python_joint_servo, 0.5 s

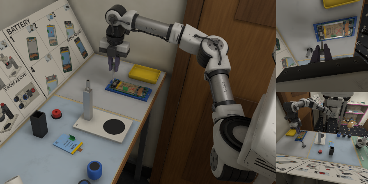R joints 62 114 -93 73 -66 94 87, 784 -230 974, 0 0 -100, -97 -25 0, 14. Torso joints 531. Base. Camera 281 561 1577, 34 -72 -61, -86 -50 10
arm.servo_j([1.077, 1.997, -1.626, 1.283, -1.148, 1.639, 1.525])
arm.gripper.move(0.014)
torso.move(0.531)
base.move(0.000, 0.000, 0.000)

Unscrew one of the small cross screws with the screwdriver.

arm.servo_j([1.068, 2.016, -1.651, 1.271, -1.124, 1.636, 2.586])
arm.gripper.move(0.000)
